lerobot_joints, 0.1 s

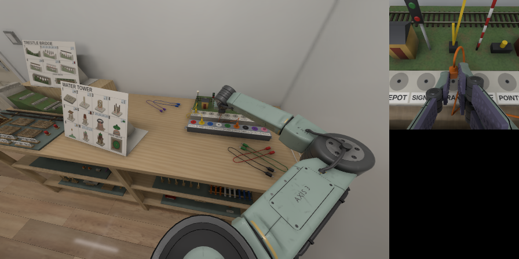R joints 55 100 -90 101 -117 59 58, 906 -41 95, 71 -1 -71, -1 -100 0, 11. Torso joints 617. Base. Camera 238 13 532, 72 11 -68, 15 -99 0
{"j1.pos": 55.3, "j2.pos": 100.1, "j3.pos": -90.4, "j4.pos": 101.2, "j5.pos": -116.8, "j6.pos": 59.0, "j7.pos": 57.6, "grip.pos": 9, "t1.pos": 616.8, "forward.pos": 0.0, "left.pos": 0.0, "turn_left.pos": 0.0}

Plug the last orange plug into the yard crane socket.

{"j1.pos": 55.3, "j2.pos": 98.8, "j3.pos": -91.7, "j4.pos": 101.6, "j5.pos": -118.8, "j6.pos": 58.4, "j7.pos": 58.5, "grip.pos": 0, "t1.pos": 616.9, "forward.pos": -0.1, "left.pos": -0.1, "turn_left.pos": 0.0}
